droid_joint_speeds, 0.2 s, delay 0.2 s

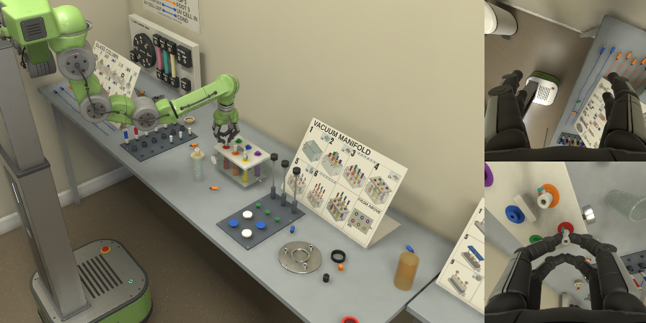R joints 18 10 44 53 141 134 -44, 561 -306 149, 8 17 -98, -93 37 -1, 5, tips 18 -9 145, 18 12 145, -18 4 143, -18 -5 143. L joints 85 10 78 27 114 155 -133, 119 688 283, 0 -1 -100, 95 32 0, 126, tips 18 74 147, 18 -74 147, -18 -74 147, -18 74 147. Torso joints 788. Base. Camera -419 -1652 1204, 51 64 -58, 78 -62 0

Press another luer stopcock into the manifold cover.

[-0.01, -0.02, 0.01, 0.02, -0.01, 0.01, 0.00, 0.93, 0.000, -0.009, 0.002, 0.000, 0.010, 0.003, 0.000, 0.009, 0.005, 0.000, -0.009, 0.005, 0.01, 0.02, -0.04, 0.00, 0.02, -0.01, 0.01, 0.00, 0.000, 0.000, 0.000, 0.000, 0.000, 0.000, 0.000, 0.000, 0.000, 0.000, 0.000, 0.000, 0.002, 0.000, 0.000, 0.00]
